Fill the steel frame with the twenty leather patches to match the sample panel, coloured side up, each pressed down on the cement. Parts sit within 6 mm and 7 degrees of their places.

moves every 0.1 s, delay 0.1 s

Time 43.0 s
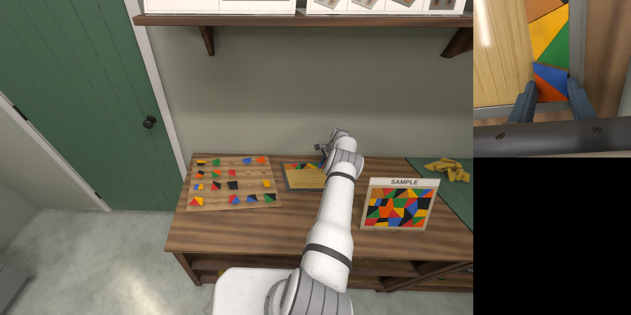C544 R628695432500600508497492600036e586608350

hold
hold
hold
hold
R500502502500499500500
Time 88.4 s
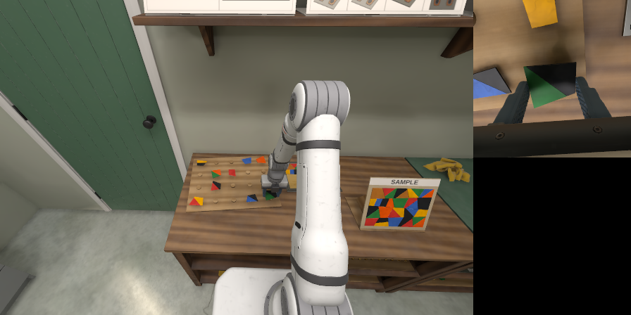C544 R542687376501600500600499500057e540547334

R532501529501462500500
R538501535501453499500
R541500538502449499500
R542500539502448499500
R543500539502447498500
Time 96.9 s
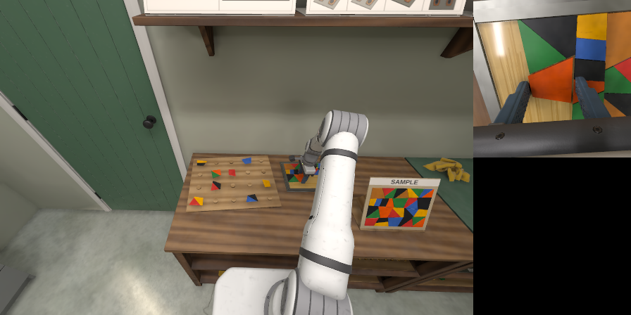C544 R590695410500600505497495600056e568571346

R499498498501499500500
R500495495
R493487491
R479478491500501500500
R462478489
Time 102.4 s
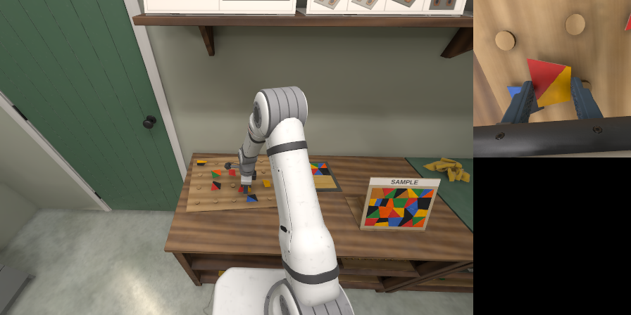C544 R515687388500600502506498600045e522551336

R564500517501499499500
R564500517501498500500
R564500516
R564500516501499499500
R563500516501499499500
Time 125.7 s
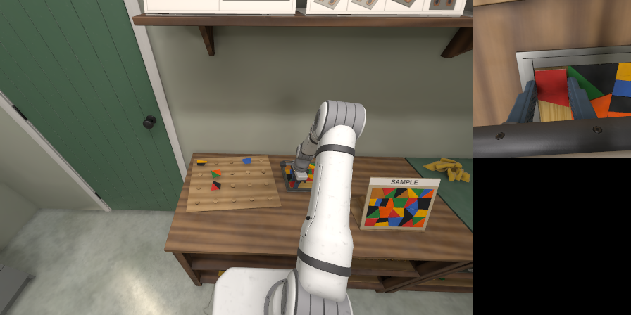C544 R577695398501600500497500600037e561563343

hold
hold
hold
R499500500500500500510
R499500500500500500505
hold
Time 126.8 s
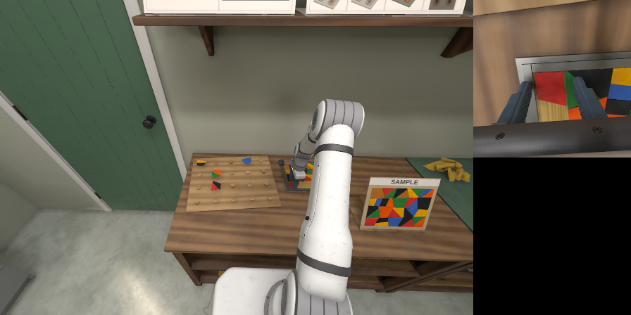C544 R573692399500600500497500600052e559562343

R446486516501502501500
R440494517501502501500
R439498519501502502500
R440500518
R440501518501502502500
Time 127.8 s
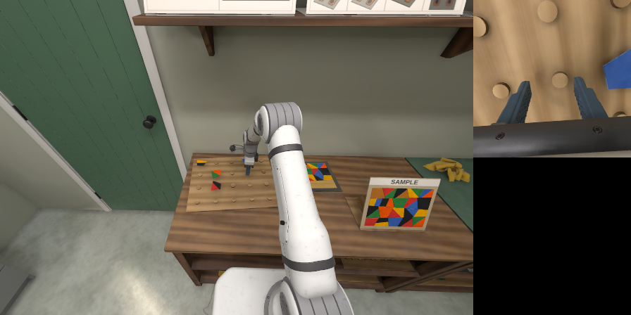C544 R512687418496600503504497600052e527566348

R440500518501502502500
R440500517501502502500
R440500517501502502500
R440500518
R440500518501501502500
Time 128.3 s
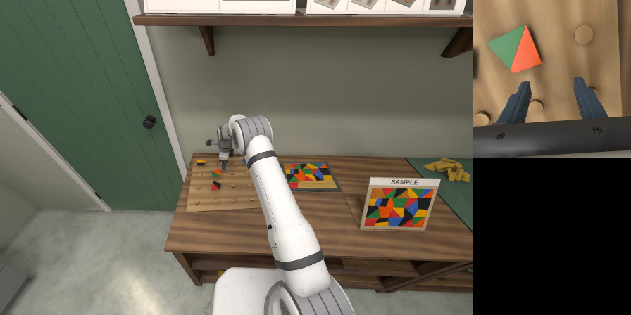C544 R480687427494600505508496600052e510577350

R440501518501502502500
R442501517501502502500
R451504515501502502500
R463507512
R480506506
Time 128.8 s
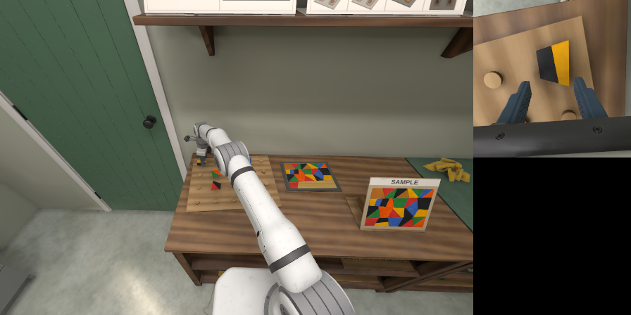C544 R452688436491599506511495599052e496601352

hold
R500498501
hold
hold
hold
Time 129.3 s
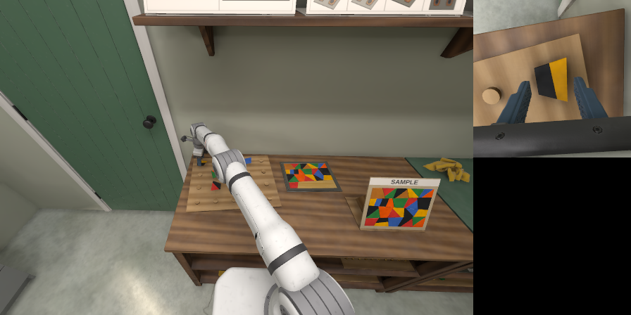C544 R448689437491599507511495599052e494610352

hold
hold
R500508500
R500515500500500500485
R500513499
hold
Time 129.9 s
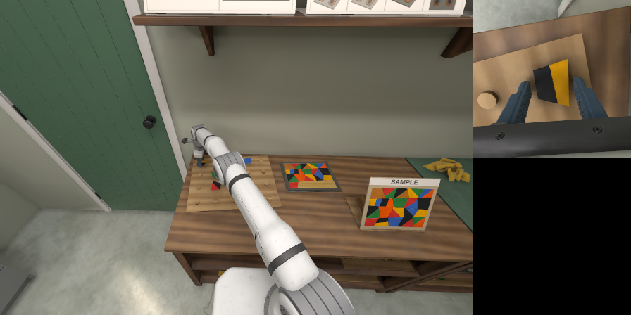C544 R448693437491599506511495599052e494613352

hold
hold
hold
R500497500
R500487500500500500496
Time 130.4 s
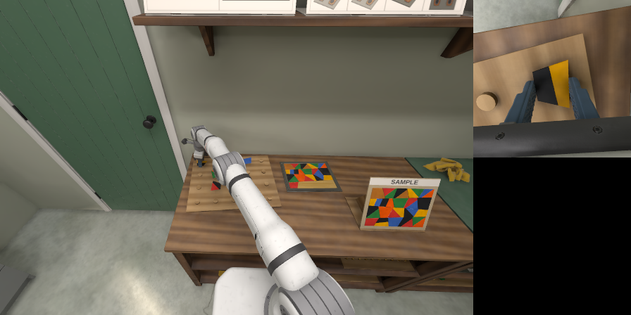C544 R448693437491599507511495599040e494613352

R500478500
R500482500
R500493500
hold
hold
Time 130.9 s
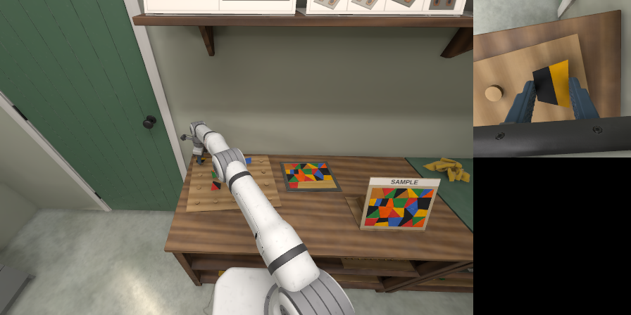C544 R448687437491599506511495599040e494609352

hold
hold
R515499496499509500500
R532499491498519500500
R550497486497530500500
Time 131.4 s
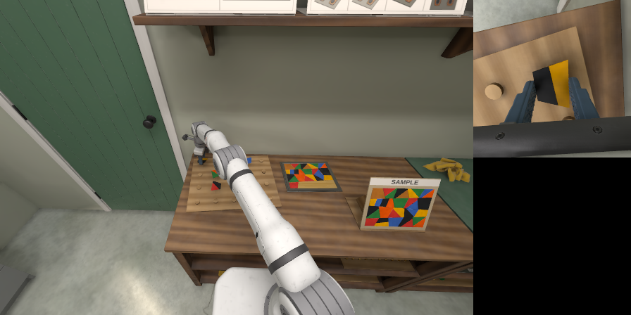C544 R453687436491599506520495598040e495605352

R560499483496537500500
R565500482496540500500
R567500481495540500500
R566500481495540500500
R566500482496540499500
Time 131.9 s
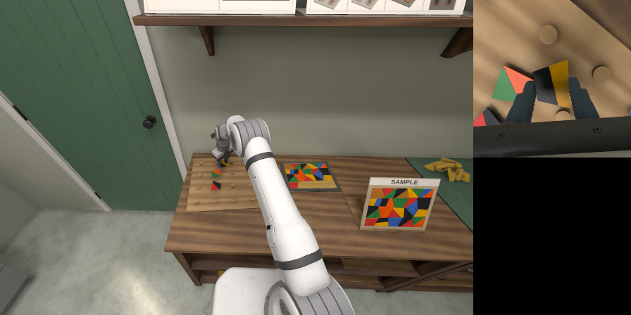C544 R484687427494600505577501564040e509579351

R566499482497540499500
R566499482497540499500
R566499482497540499500
R566500482497540498500
R565500482498541498500
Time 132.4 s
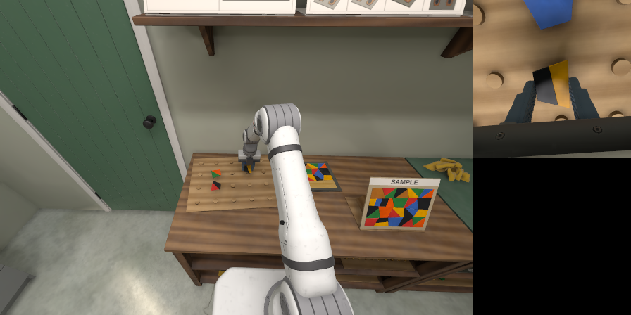C544 R519687417498600503600502495040e526567348

R565500482498541498500
R566500482499540498500
R566499482499540498500
R565499482499540498500
R565499482500540498500
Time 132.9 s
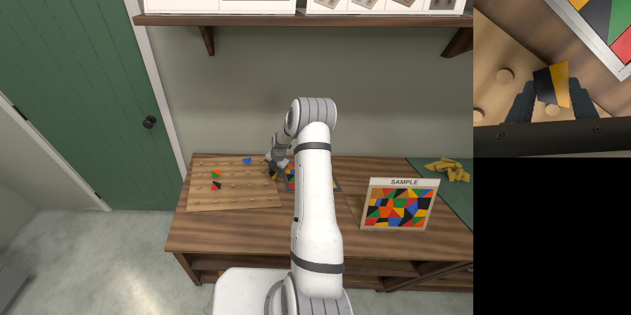C544 R554687408502600501570499428040e545561345

R566500482500540498500
R564502482500539498500
R553510486500533497500
R539518489500525498500
R521519494500514499500
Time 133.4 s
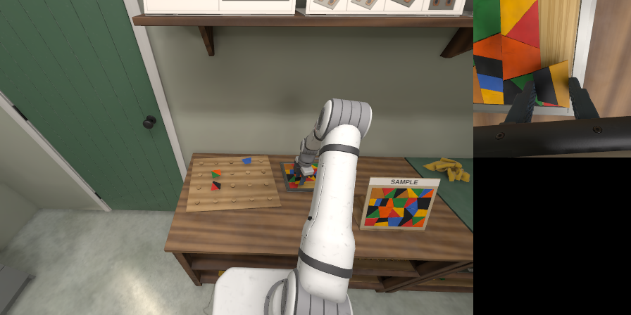C544 R585690399505600499510498401040e562561342

R508514498
R500508500
R499504500
hold
hold
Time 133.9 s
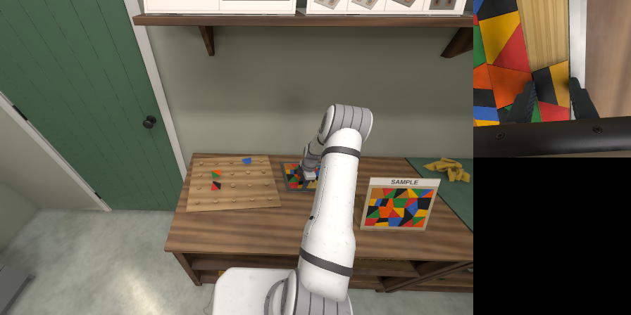C544 R589695398505600498502498400040e566565343

hold
R500500500500500499510
R500500500500500500504
R499500500500500500500
R500500500
R493493504500499500508
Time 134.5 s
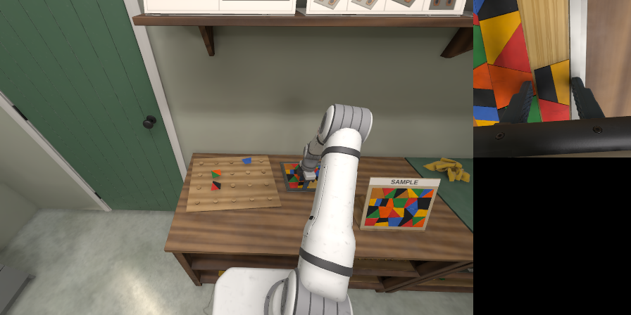C544 R589695398506600498502498400044e566565343

R481482511500498500500
R466477520500497501500
R453482527500496501500
R446491532500495501500
R443498533500495501500
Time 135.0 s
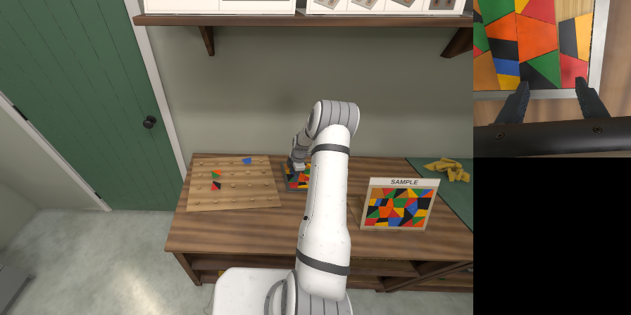C544 R573687407505600499507498400056e558563344

R444500533500495502500
R444500533501495502500
R444500533501495502500
R444500532501495501500
R444500532500495501500
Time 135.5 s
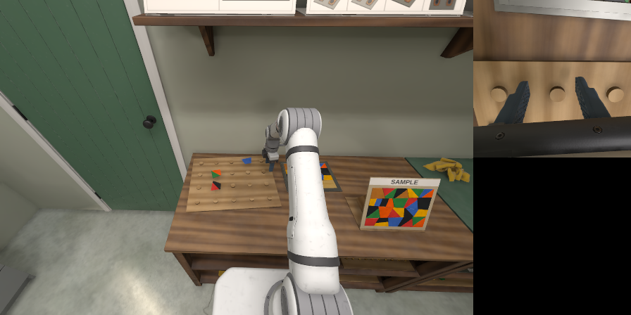C544 R543687425503600499517499401056e542571351

R444500533500495502500
R449503530501495502500
R460507523501496501500
R474507515
R489504507
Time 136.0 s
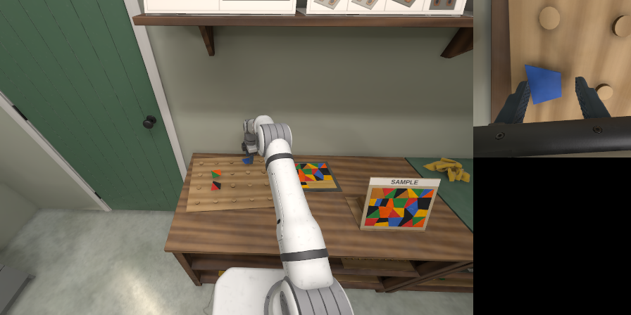C544 R518689440501600500524499403056e528587358

hold
hold
hold
hold
R500507500
R500513500500500500485
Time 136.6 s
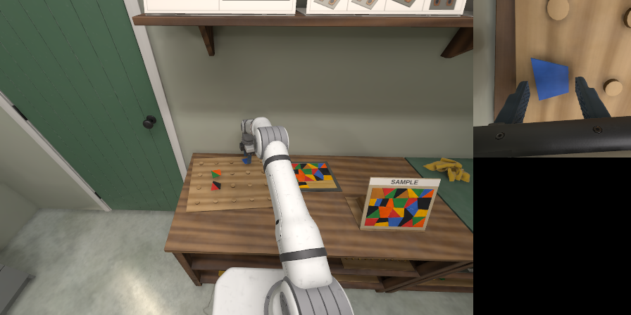C544 R517689441501600500524500403056e526590358

R500512499
hold
hold
hold
hold
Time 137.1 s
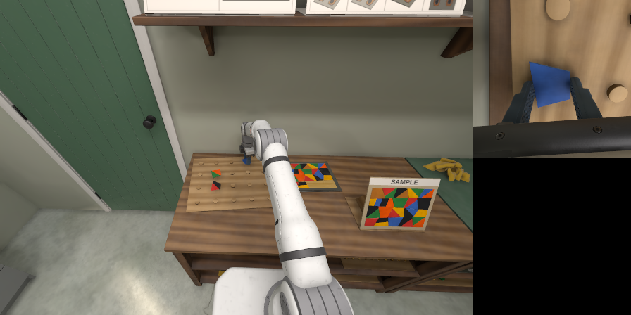C544 R517693441501600500524500403044e526593359

R500497500
R500487500500500500496
R500479500
R500483500
R500493500
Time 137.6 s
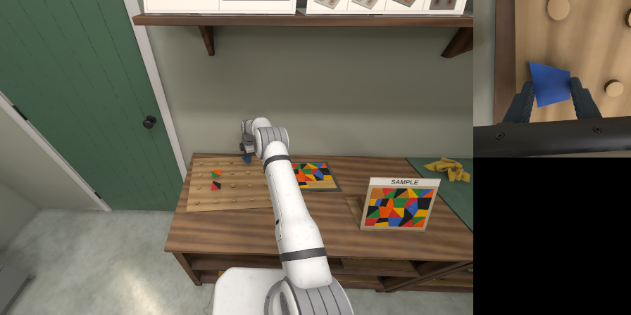C544 R517689441501600500524500403043e526590358

hold
hold
hold
hold
R513500493
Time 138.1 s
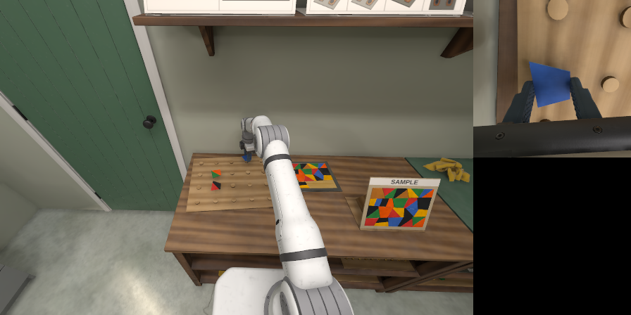C544 R517687441501600500524500403043e526589358

R527500486500502500500
R543499479500503501500
R552499475500504500500
R556499472500504500500
R557499472500504500500
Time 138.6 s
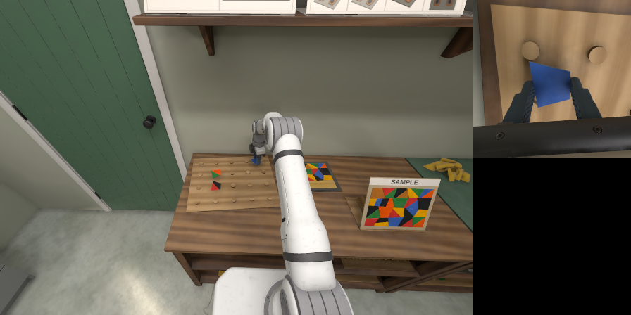C544 R533687433500600500521500402043e535579355

R557499472500504500500
R557500472500504499500
R557500472500504499500
R556500472500504500500
R556499472499504500500
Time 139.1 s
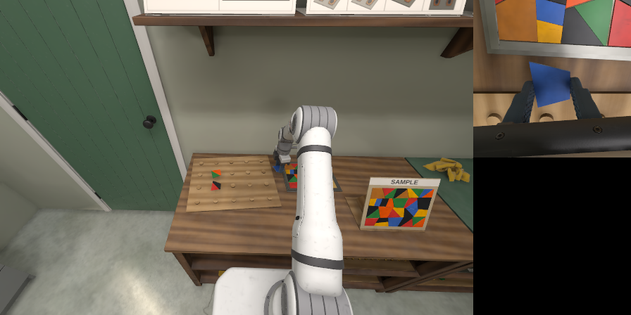C544 R563687418501600501514501401043e551568349

R557499472499504500500
R557499472500504499500
R555502473500504499500
R546510477500503500500
R534518483500503500500
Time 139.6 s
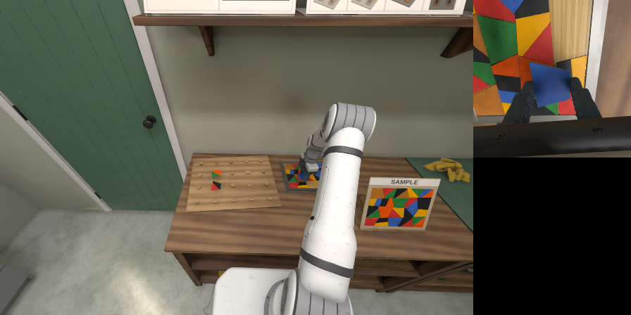C544 R592687403501600500506500400043e568564342

R518519491
R506514497
R500507500
R500504500
hold
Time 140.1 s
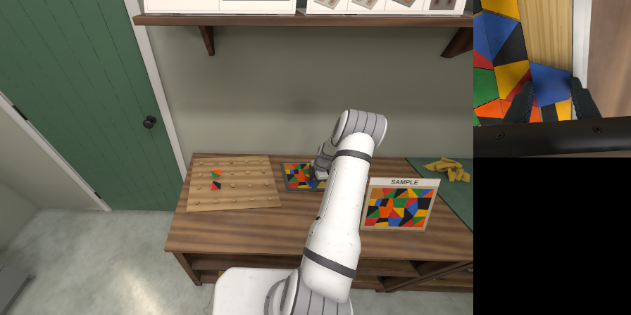C544 R602695399501600500504500400043e575568342

hold
hold
R500500500500500500510
R500500500500500500505
hold
hold
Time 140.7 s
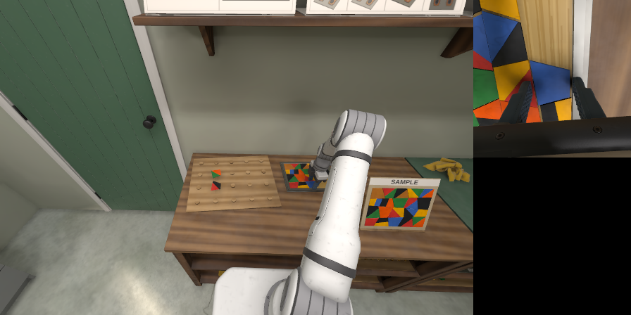C544 R602695399501600500504500400053e575569342

hold
hold
R492493500500497500510
R477482499500493500500
R459477499500487500500
R445482498500482500500
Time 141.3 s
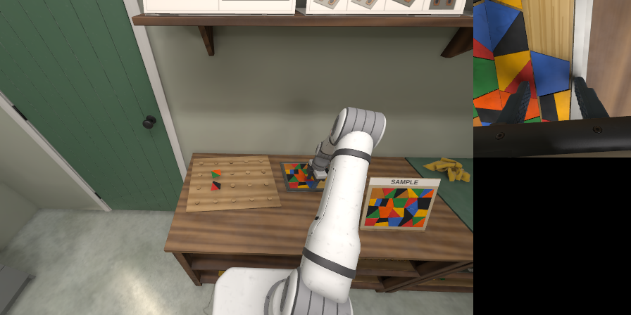C544 R597692398500600500508500400058e572565341

R437491498500479500500
R434497498500478500500
R433499498500478500500
R433500498500478500500
R434500497499478501500
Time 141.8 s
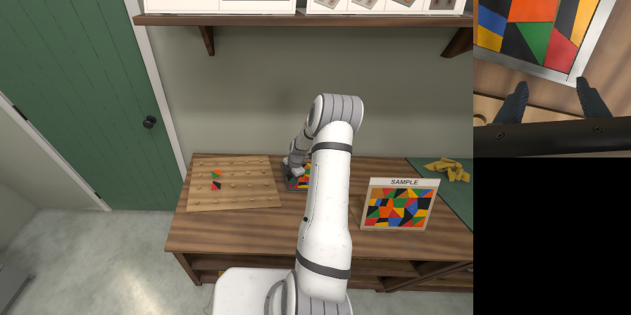C544 R565687398501600501544500410058e553557341

R434500497499478501500
R434499498500478500500
R434500498500479500500
R434500497500479501500
R434500497500478501500
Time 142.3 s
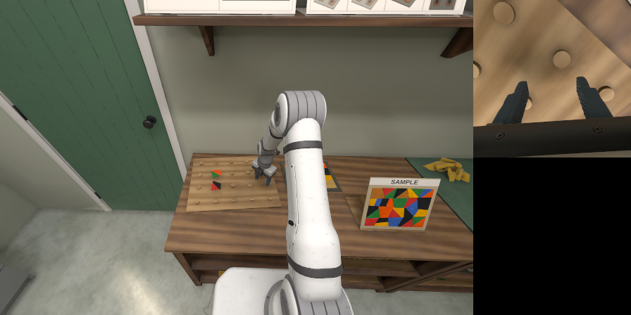C544 R530687397501600500576499435058e533555341

R434500498500478501500
R434500498500478500500
R434500498500478500500
R434499498500478501500
R440502498500481501500
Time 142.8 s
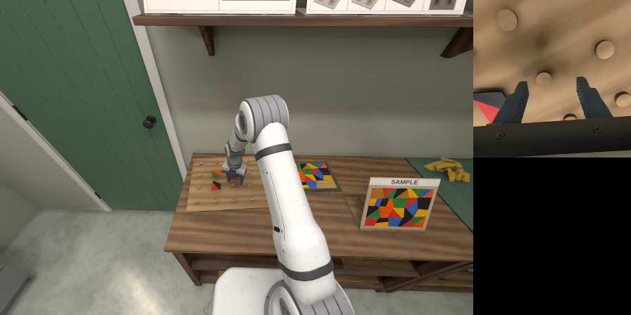C544 R495687396501600500595499470058e513558339

R452506498500484501500
R469508498500490500500
R487504500500496500500
R498501500500499501500
hold
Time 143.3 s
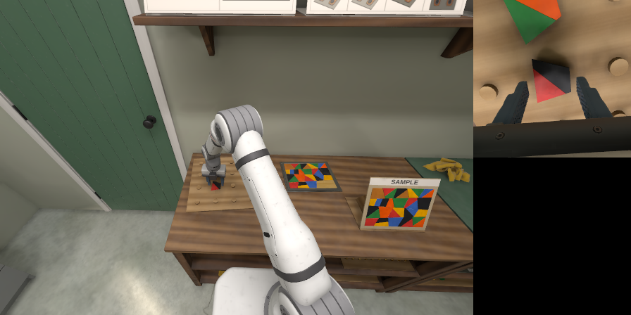C544 R474690395501600500600499494058e501564338

hold
hold
R500507500
R500513500500500500485
R500511500
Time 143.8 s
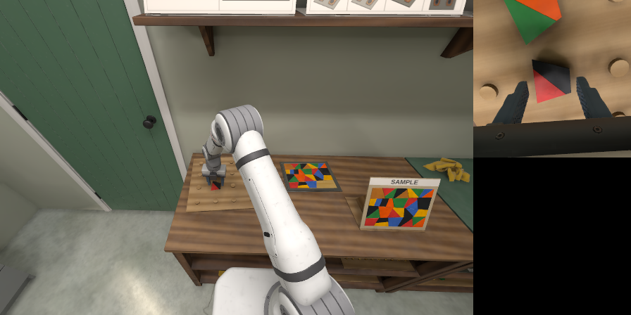C544 R474690395500600500600500494058e501564339

hold
hold
R500500500
hold
R500498500
R500488500
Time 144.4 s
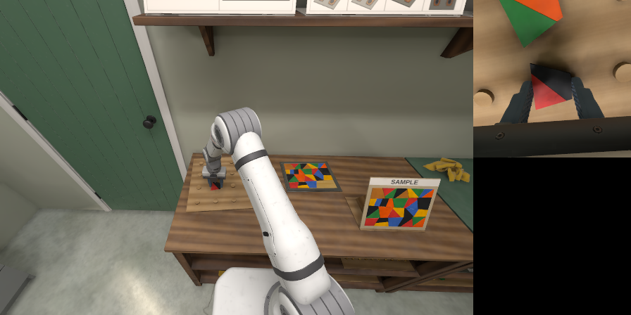C544 R474693395500600500600500494047e500566340

R500478500
R500482499
hold
hold
hold
